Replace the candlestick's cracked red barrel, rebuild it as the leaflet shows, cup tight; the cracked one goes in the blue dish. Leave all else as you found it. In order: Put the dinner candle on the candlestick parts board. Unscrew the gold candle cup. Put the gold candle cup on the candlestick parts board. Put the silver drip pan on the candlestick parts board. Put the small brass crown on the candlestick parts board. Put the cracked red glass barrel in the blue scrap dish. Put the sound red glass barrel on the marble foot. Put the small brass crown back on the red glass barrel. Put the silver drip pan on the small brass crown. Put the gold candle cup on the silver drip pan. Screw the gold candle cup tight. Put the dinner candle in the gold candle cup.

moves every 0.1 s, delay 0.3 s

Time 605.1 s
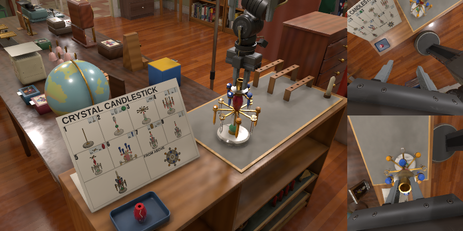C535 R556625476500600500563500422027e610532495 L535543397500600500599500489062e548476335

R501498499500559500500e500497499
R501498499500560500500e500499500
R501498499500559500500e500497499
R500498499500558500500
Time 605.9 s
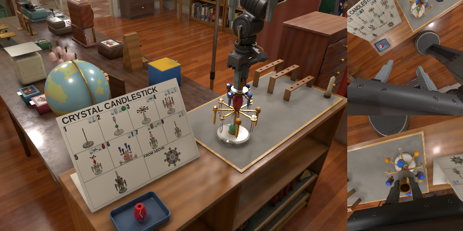C535 R556625476500600500417500444027e610535497 L535543397500600500599500489062e548477335

R500498499500538500500
R500499499500537500500e500497499
R500499499500529500500
R500498500500520500500e500497499
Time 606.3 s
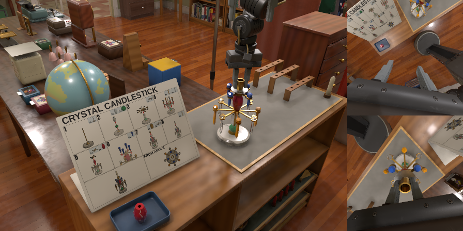C535 R556625476500600500400500499027e610535497 L535543397500600500599500489062e548477335

R500498500500514500500
R500498500500513500500
R500498500500513500500
R500498500500513500500
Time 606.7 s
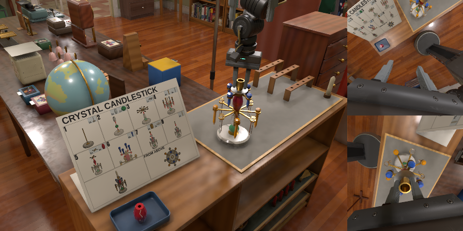C535 R556625476500600500408500538027e610535497 L535543397500600500599500489062e548476335

R500498500500513500500e500497499
R500500500500497500500e500500500
hold
hold
